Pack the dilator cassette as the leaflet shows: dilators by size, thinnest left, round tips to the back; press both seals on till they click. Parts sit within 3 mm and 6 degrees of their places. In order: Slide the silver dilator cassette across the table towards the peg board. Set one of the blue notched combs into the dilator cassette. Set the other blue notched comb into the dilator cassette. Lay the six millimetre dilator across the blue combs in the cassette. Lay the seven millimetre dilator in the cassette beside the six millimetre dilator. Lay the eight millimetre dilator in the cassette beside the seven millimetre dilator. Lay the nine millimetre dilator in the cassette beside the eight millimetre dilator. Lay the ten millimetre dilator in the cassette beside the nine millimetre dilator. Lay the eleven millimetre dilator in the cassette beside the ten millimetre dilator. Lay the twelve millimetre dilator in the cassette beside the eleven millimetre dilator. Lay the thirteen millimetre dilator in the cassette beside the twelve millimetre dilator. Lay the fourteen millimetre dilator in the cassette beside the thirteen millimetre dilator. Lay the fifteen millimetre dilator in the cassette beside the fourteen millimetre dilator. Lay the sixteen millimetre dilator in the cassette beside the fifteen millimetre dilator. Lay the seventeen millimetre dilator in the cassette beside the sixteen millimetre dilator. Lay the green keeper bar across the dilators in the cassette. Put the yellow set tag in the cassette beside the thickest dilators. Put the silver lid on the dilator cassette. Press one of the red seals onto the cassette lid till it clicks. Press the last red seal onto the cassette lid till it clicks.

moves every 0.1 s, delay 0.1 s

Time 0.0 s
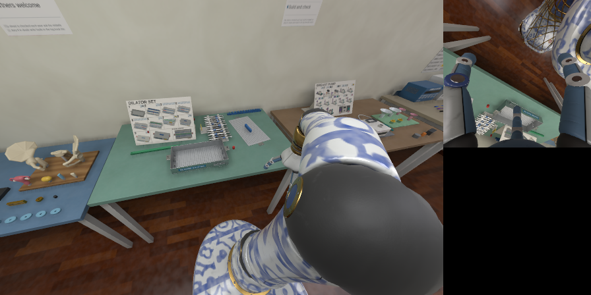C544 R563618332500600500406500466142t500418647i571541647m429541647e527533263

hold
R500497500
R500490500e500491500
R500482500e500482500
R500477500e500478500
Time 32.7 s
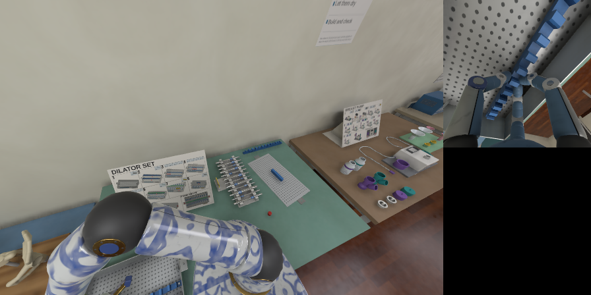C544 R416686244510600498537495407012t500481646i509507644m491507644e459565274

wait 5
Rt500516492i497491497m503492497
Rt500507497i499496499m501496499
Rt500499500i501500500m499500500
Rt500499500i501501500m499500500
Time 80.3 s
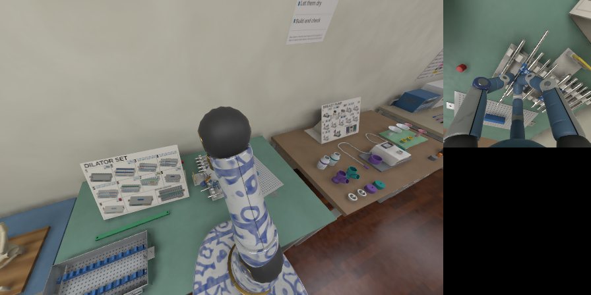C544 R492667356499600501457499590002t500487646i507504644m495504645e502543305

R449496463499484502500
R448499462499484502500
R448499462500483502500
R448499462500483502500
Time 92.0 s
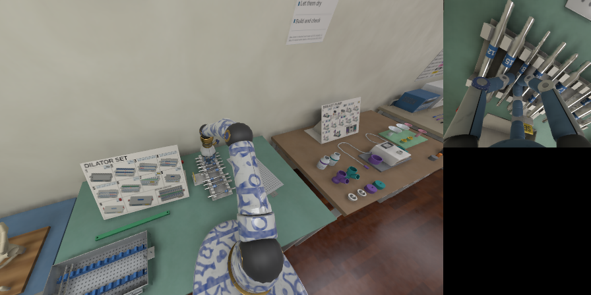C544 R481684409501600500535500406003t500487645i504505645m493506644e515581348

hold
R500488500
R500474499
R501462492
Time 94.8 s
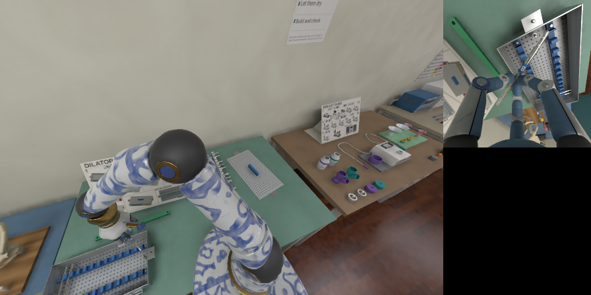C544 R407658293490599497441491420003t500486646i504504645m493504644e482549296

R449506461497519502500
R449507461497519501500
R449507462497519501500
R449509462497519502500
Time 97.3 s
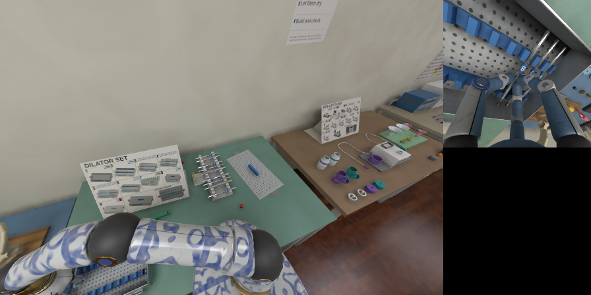C544 R363683260484599496408484464003t500486646i504504645m493504644e446588274

R501499501t500502499i502499499m499500500
Rt500498501i509503501m494503502
Rt500498501i510504501m493503502
Rt500498501i510503502m493503502
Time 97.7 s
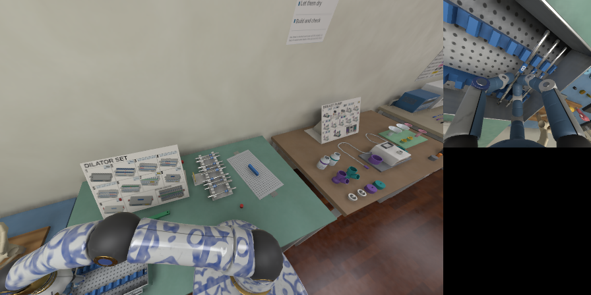C544 R363683260484599496408484464006t500485646i507506645m492506645e447588274

Ri507503501
Rm498501501
Ri503502501
Ri502502501m499501501
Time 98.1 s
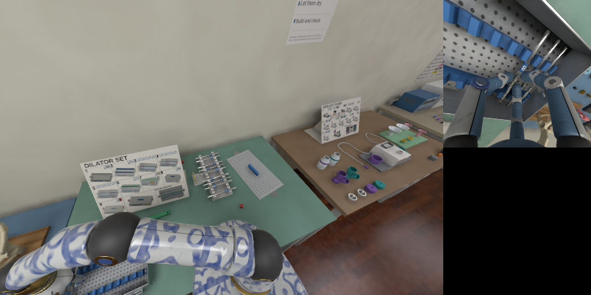C544 R364683261484599496408484464017t500483647i516508646m486508646e446588274

hold
R500498500t500501500i499501501m500501501
R500488500
R500476500i498501501m501501500
R501467500i498500500
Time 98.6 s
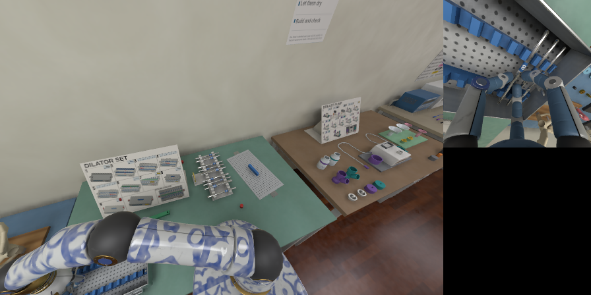C544 R364681260484599496408484464017t500484647i516509647m486508647e447587274

R502464502501499500500
R509465508501496500500m500499500
R518469516501494499500
R530478526502490499500
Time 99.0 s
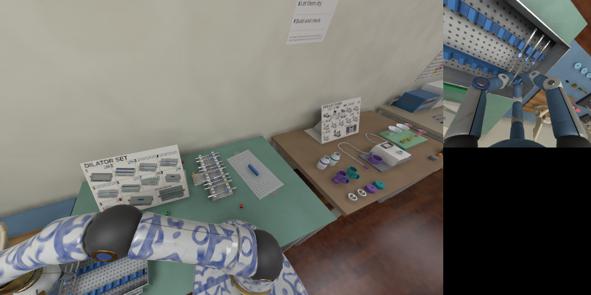C544 R365667262484599496409484462016t500484647i514509647m486508647e451578276

R540487534502486499500
R546494539502484498500
R548499541503484498500
R548501541503484498500
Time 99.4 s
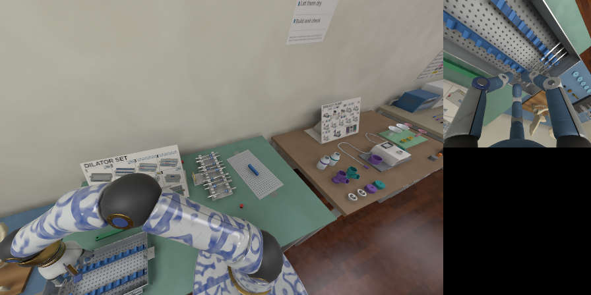C544 R381660275486599496417486446016t500484647i514509647m486508647e462563285

R548501541502484498500
R549501542502483498500
R548501542503483498500
R548502541503484498500
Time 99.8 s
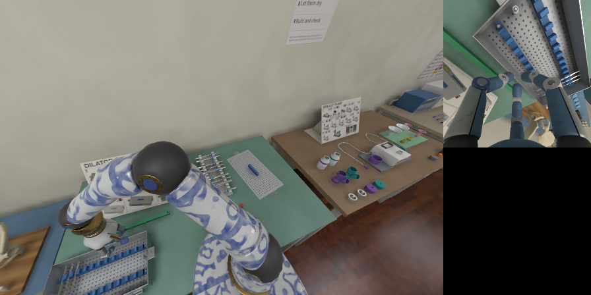C544 R401661292488599497432489427016t500484647i514509647m486508647e476553295

R548502541502484497500
R548501541502484497500
R548501542502484498500
R548501542502484498500
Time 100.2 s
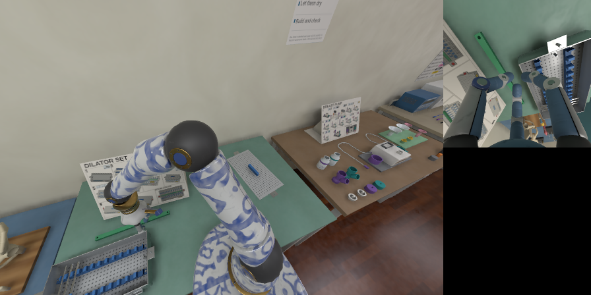C544 R422662309491600498451494413016t500484647i514509647m486508647e489547302

R547501541502484498500
R547501540502484498500e526494509
R547502540501484498500e525496508
R547501541501483498500
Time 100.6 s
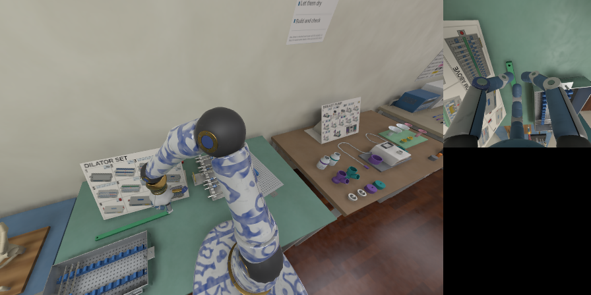C544 R442662327494600498473497404016t500484647i514509647m486508647e502544308

R547501541502483498500
R548501541502484498500
R547502541502484498500
R547502541501484498500
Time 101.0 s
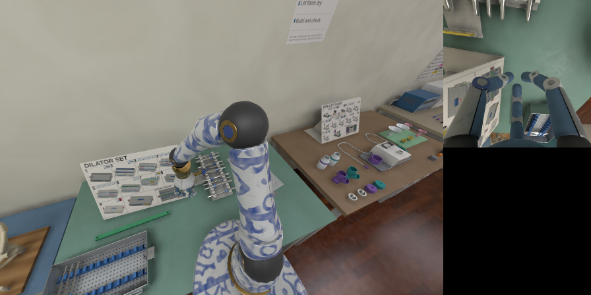C544 R463663344496600499497499400016t500484647i514509647m486508647e513543312

R547502541501484498500
R547503540502484498500
R545507538502484498500
R535513530501488498500
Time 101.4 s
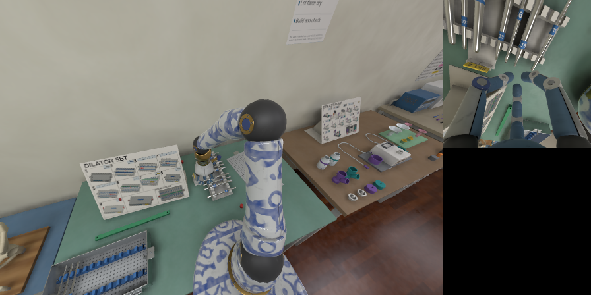C544 R483664362499600499521499402016t500484647i514509647m486508647e523546318

R524518521501492499500
R513517512501495499500
R506513505
R501510501
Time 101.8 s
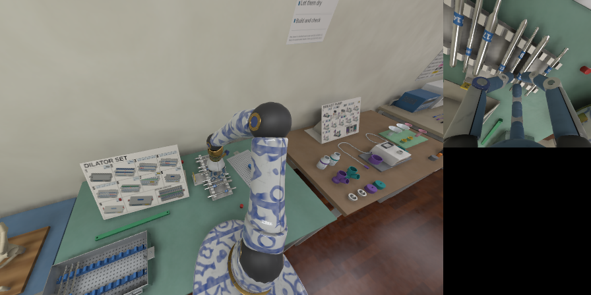C544 R495670371501600499534499406016t500484647i514509647m486508647e529551325

R500506500
R500503500
hold
R500500500
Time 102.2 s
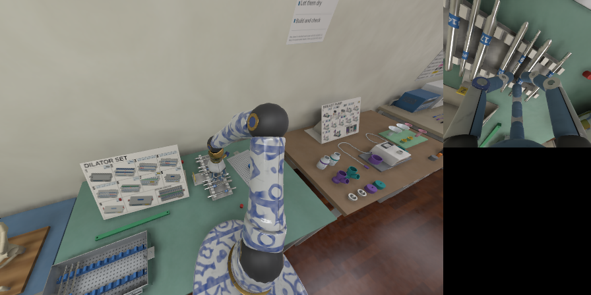C544 R495673372501600500535500406016t500484647i514509647m486508647e529552327

hold
hold
R500510500
R500520500
R500523501
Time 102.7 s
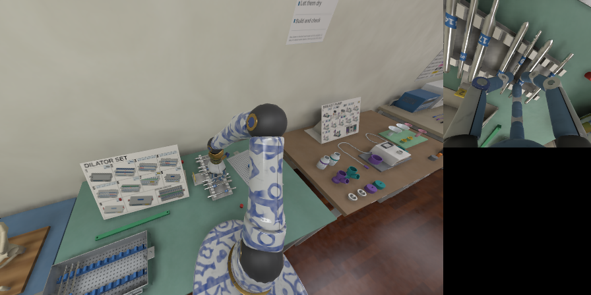C544 R495676372501600500535500406016t500484647i514509647m486508647e528553328

R500520500
R500514500
R500508500
R500504500t500499500
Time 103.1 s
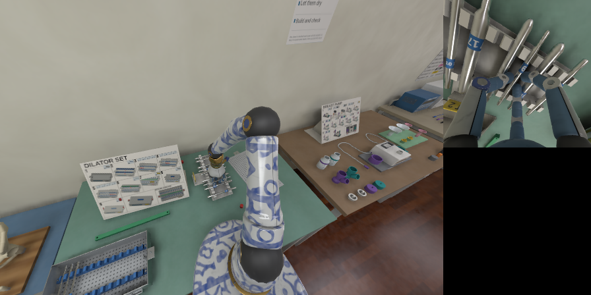C544 R495684372501600500535500406015t500485647i513508647m486508647e527558332

hold
hold
Rt500499500i496498500m505498500
hold
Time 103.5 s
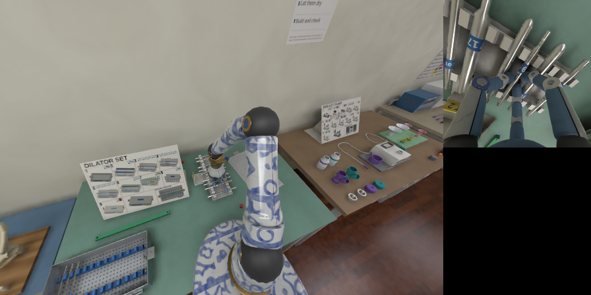C544 R495684372501600500535500406014t500485646i513507647m486507647e526558333

Ri495498500m501500500
Ri495497499
Rt500499501i494497499
Ri494496499
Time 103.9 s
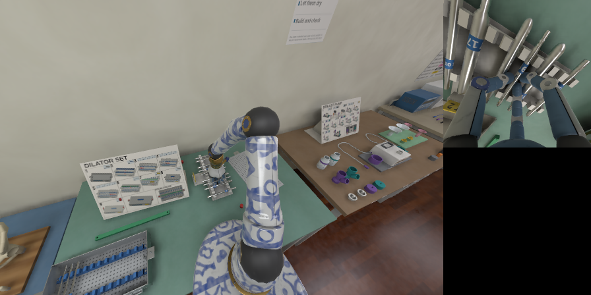C544 R495684372501600500535500406011t500485646i510506647m488507647e526558333

Ri494496499
Rt500501500i496497498m503498499
Rt500506497i491493493m509495495
Rt500510495i486490489m515492491
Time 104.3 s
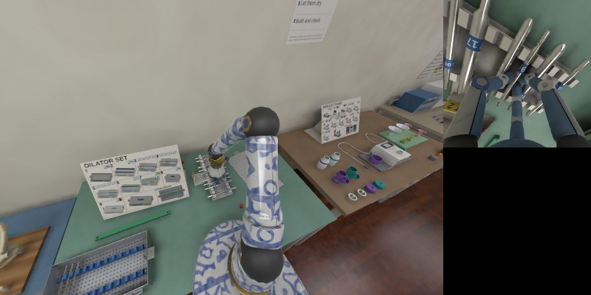C544 R495684372501600500535500406009t500485646i507506648m488506647e526558333

R500501500t500512494i485489488m516491490
hold
Ri487490491
Rm512492492
hold
R500494500
